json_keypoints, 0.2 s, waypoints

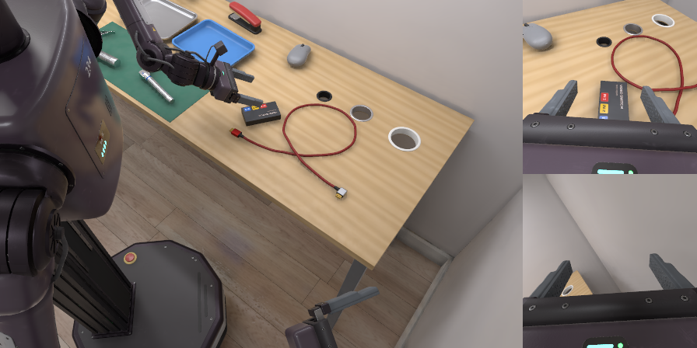R 520 -355 309, 96 29 -7, 24 -89 -38, 110. L 409 358 94, 84 12 -52, 14 -99 1, 90. Camera 345 -464 862, 6 57 -82, 99 -10 0
{"right": {"points": [405.3, -389.7, 317.3, 504.5, -297.3, 333.1, 535.5, -413.6, 284.1]}, "left": {"points": [307.4, 343.3, 157.1, 416.5, 303.1, 94.6, 400.6, 411.9, 93.6]}}

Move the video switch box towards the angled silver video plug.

{"right": {"points": [405.2, -389.5, 317.2, 504.3, -297.0, 333.2, 535.5, -413.3, 284.2]}, "left": {"points": [309.8, 333.5, 156.1, 416.0, 295.6, 87.7, 398.2, 404.1, 88.2]}}
